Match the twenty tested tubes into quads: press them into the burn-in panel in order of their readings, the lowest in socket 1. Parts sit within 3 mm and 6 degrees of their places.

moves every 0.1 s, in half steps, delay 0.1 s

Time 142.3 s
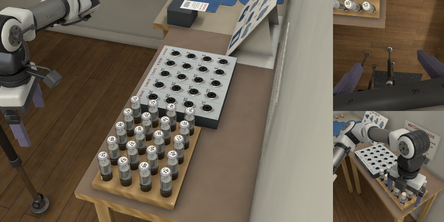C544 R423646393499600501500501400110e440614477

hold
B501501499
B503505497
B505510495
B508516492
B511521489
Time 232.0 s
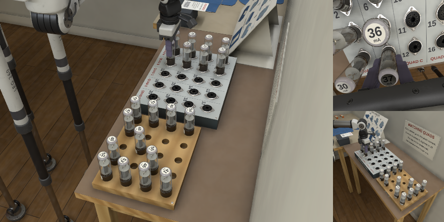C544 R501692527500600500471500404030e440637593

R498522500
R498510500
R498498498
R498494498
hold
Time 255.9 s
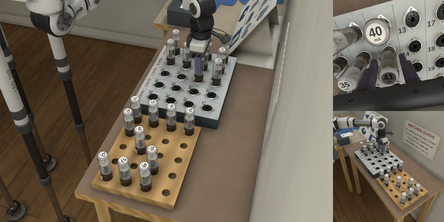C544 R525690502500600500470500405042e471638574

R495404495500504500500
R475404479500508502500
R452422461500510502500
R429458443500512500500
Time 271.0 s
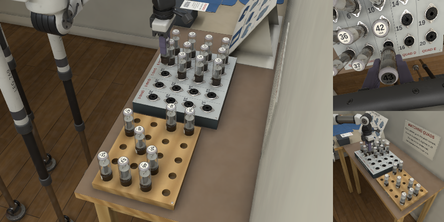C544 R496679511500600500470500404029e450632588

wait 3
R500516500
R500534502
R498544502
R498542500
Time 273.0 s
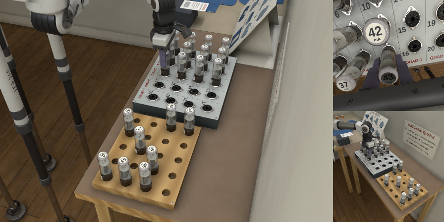C544 R496692511500600500470500404030e450639589

R500524500
R500522500
R498510500
R498498500
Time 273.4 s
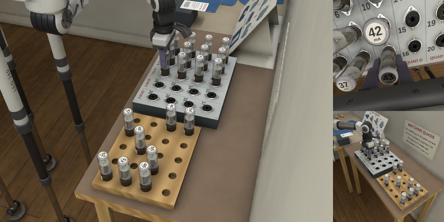C544 R496692511500600500470500404029e450639589

R498494500
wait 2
R500498500500500500513
R500500500
hold
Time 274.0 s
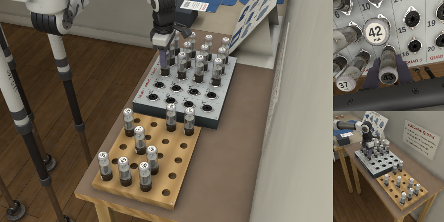C544 R496692511500600500470500404029e450639589

hold
hold
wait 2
R500480500
R500454500
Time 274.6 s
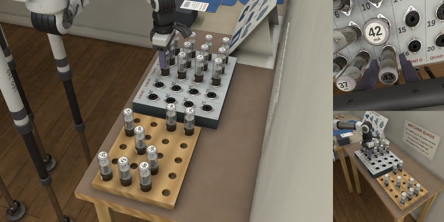C544 R496692511500600500470500404042e450639589

R500420500
R499400494
R496402467
R491420434
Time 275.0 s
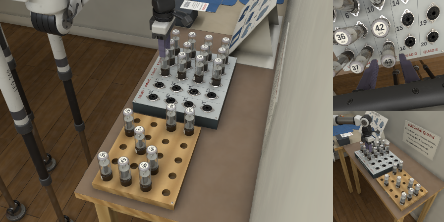C544 R496678511500600500470500404042e450632588

R488454405500502502500e568448445
R485484390
R484504383500502500500
R484512383498502500500
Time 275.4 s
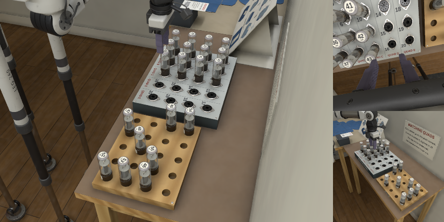C544 R494667495500600500470500405042e462621578

R484514383498502500500
R484514383498502500500
R484514383
R484514383498502500500
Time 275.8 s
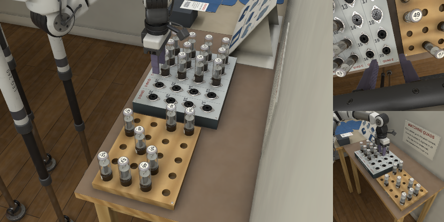C544 R491670472500600500468500405042e478617560

R484514383498504500500e550484389
R486512384
R486512384
R486512384498502500500
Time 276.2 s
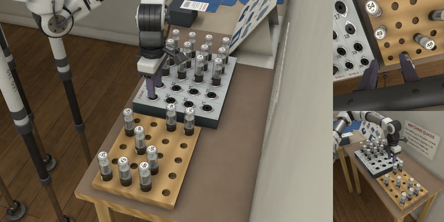C544 R488672448500600500467500406042e490614538

R486514384
R484514383498502500500
R484514383
R486514384498502498500
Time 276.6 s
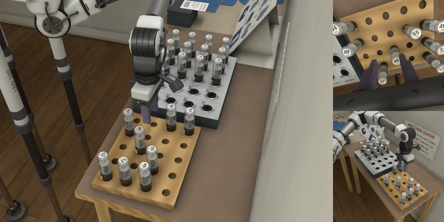C544 R486675425500600500466500406042e495615515

R487516386
R486520392498502500500
R490526417498502500500
R495530446
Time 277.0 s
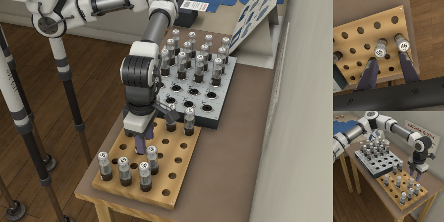C544 R483679402500600500465500406042e495618492

R498522475
R501512492
hold
hold
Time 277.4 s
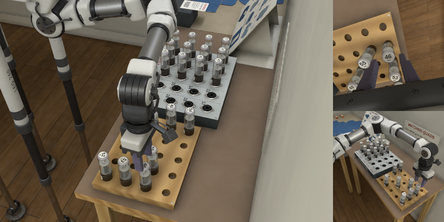C544 R482683395500600500464500407042e494620485

R500500500
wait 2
R500518500
R500538500
R500558500
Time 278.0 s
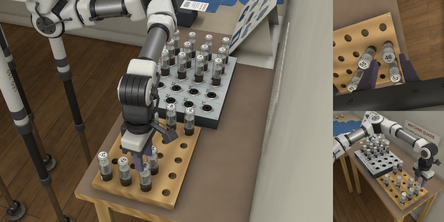C544 R482684395500600500464500407042e494621485

R500562500
R500560500
R500550500500500500479
R500532500
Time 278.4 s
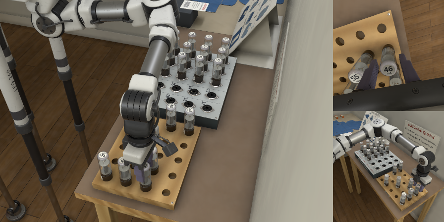C544 R482696395500600500464500407042e495627484

R500514500
hold
hold
hold
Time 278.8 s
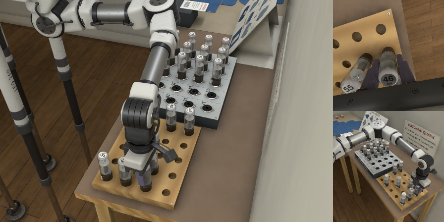C544 R482700395500600500464500407030e495629484

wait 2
R500480500
R500454500
R500420500
R498398500
